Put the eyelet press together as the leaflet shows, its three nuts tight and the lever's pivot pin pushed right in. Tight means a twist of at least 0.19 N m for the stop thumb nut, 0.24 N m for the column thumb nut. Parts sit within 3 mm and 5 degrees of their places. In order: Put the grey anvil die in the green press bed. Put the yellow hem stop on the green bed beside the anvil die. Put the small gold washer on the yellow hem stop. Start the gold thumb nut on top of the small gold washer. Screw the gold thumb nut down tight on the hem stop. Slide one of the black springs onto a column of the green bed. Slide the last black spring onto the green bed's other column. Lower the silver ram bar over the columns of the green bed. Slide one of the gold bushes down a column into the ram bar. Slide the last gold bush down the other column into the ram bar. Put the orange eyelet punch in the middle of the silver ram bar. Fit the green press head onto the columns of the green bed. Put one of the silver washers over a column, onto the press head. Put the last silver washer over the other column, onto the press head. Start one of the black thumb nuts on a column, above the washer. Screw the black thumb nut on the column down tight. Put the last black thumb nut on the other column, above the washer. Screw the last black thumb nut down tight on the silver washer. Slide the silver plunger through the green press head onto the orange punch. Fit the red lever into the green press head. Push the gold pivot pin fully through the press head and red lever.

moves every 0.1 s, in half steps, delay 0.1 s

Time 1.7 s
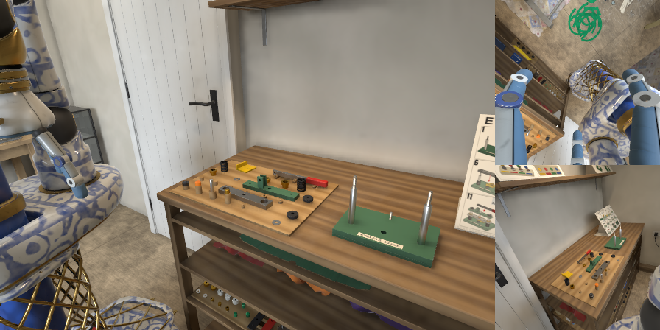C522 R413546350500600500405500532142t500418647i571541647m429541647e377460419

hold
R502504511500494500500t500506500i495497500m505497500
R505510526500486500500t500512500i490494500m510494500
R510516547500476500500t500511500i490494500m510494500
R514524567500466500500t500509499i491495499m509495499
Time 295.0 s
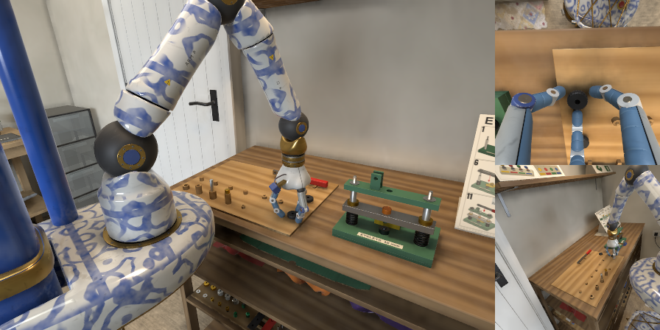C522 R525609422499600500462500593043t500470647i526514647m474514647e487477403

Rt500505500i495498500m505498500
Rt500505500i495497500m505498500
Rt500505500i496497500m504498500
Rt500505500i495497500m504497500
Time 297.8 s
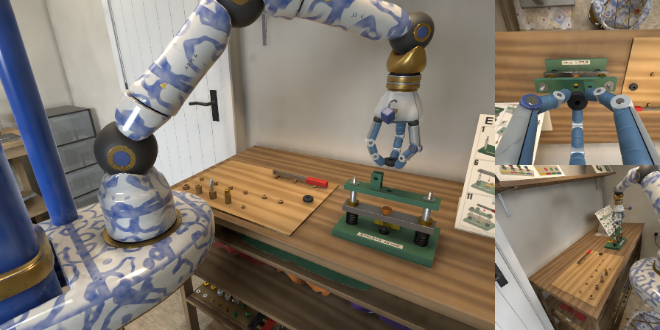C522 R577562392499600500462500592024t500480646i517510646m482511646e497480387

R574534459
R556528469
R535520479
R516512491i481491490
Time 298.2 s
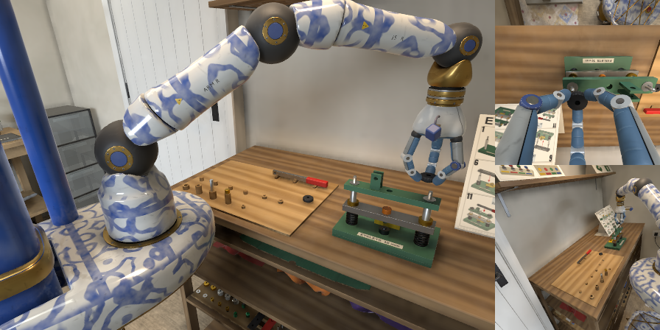C522 R592568384499600500461500592024t500480646i517510646m482511646e512497382

Rt500511496i485493493m515491492
Rt500509496i487494494m513492493
hold
Rt500510496
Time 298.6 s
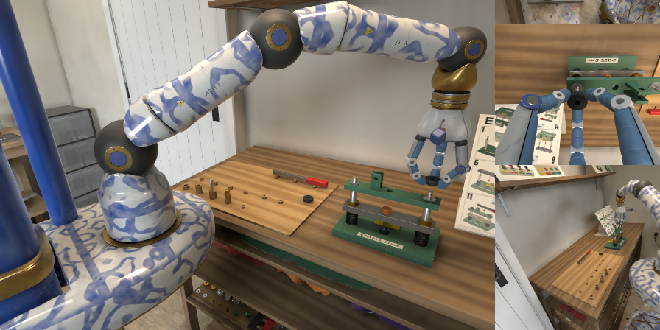C522 R593569383499600500461500592025t500480646i517510646m481510646e512498382

R500504498
R500508498
R500510498
R500510498
R498510498
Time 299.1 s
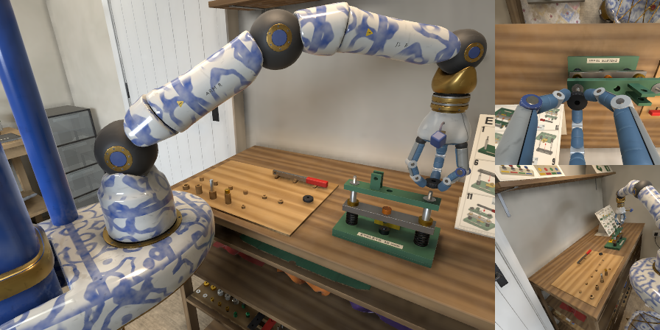C522 R593570383500600500461500592025t500480646i517510646m481510646e512498382

R498508500
R500506500
R500506500
R500508500
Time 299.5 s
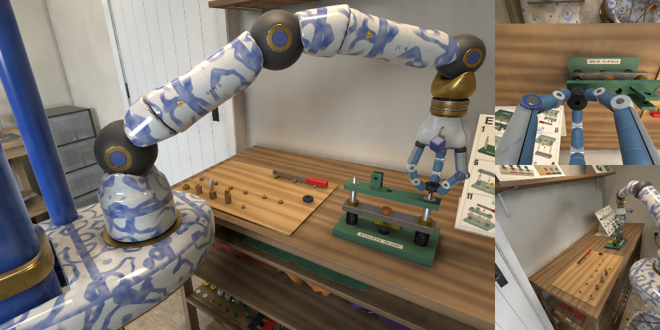C522 R593572383499600500461500592025t500480646i517510646m481510646e512498382

R500508500
R500500500m515493493
Rm514493493
hold
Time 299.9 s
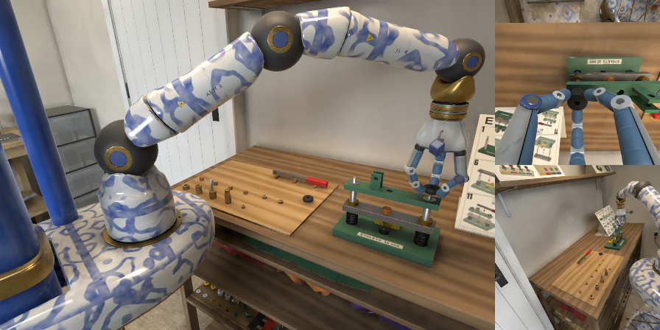C522 R593573383500600500461500592025t500480646i517510646m482511646e512498382

hold
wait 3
R500500500
R500504500
R500508500
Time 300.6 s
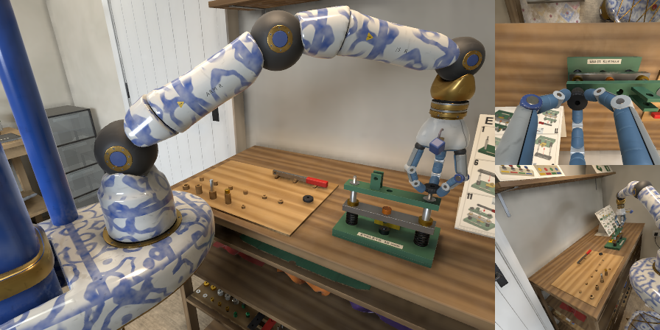C522 R593573383500600500461500592025t500480646i517510646m482511646e513498382

R500510500
R500508500
R500506500
R500506500
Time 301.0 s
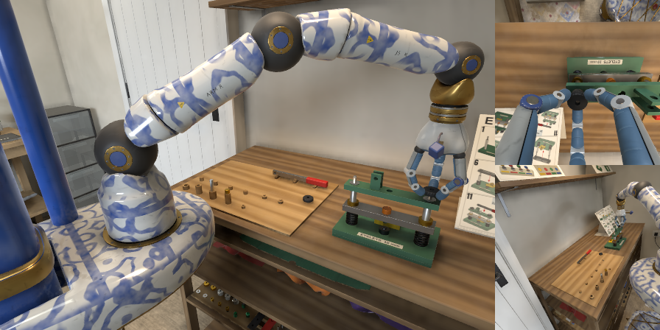C522 R593575383499600500461500592025t500480646i517510646m482511646e513499382

R500506500
hold
R500500500t499511495i486492493m516491492
Rt499512495i485492492m517491491
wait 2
Rt499511495
hold
R500500498500504500500t499509496i488494494m514492493
R500500500500544500500
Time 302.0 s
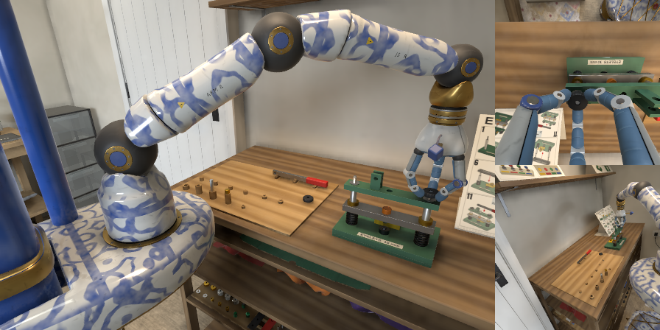C522 R593576383500600500461500592025t500480646i517510646m482511646e513499382

R498500500500590500500t499508497m513492494
R498500500500610500500t499509496i486493494m514491493
R500500502500614502500t499510496i485493493m516490492
R500500502502616502500t499512495i483492492m517489491
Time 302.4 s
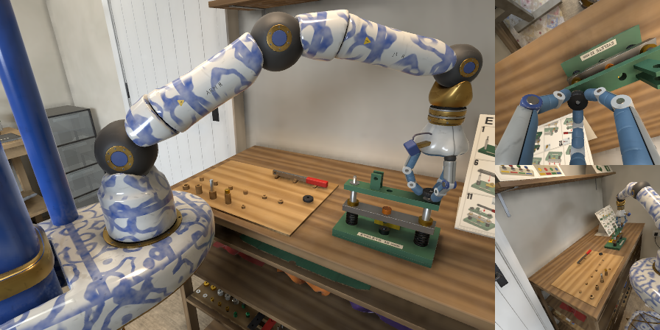C522 R593576383500600500526500597025t500480646i518510646m482511646e513499385

R500500502500616500500t499512495
R500500502500616500500t499512495
R500500502500616500500
R502500502500616500500
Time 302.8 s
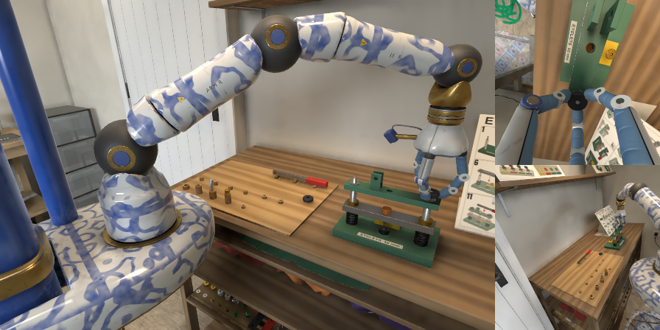C522 R593576384500600500591500541025t500480646i517510646m482511646e512500389

R502500502502614500500
R502500500502614500500
R502500500500616502500
R502500500500616502500e504514521
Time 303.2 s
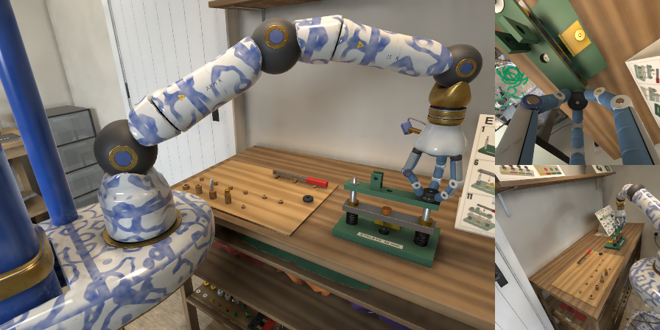C522 R593576384500600501594500466025t500480646i517510646m482511646e513501391

R502500500500616500500
R502500500500616500500
R502500498500614500500
R502500498500614500500
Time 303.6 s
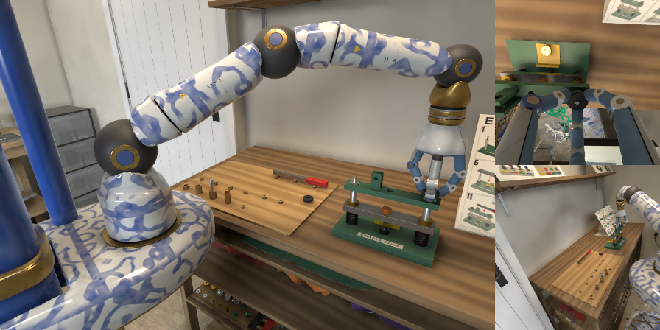C522 R593576384500600500533500406025t500480646i517510646m482511646e513503395

R502500498500616500500
R502500498500616500500
R502500498500616500500
R500500498500616500500
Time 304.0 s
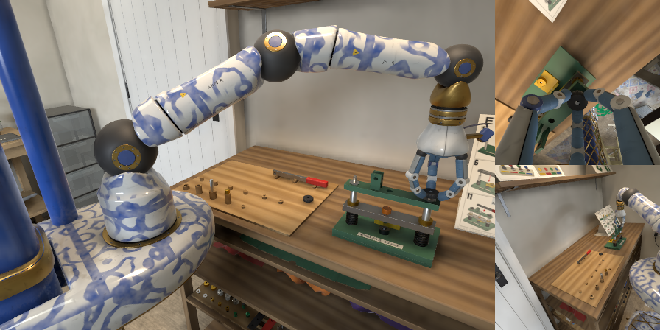C522 R593576383501600500449500414025t500481646i517510646m481511646e513505398

R500500498500616502500e503518515
R500500498500616502500
R500500498500610500500
R500500498500572500500
